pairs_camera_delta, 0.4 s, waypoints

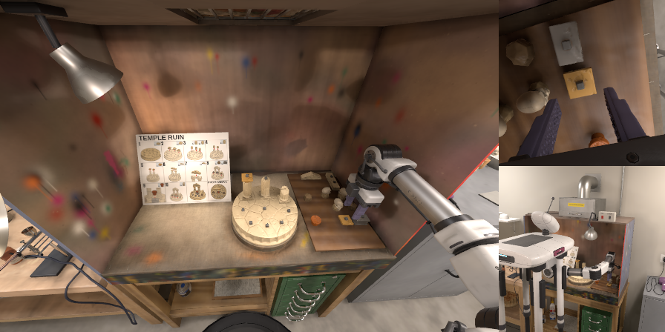R 363 153 588, 0 81 59, 1 59 -81, 49. Base. Head -2 36. Camera 1433, 0 -80 -59

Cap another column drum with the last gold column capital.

position x=+0 y=+6 z=+6 rotation rx=+0.5 ry=+0.5 rz=+0.2
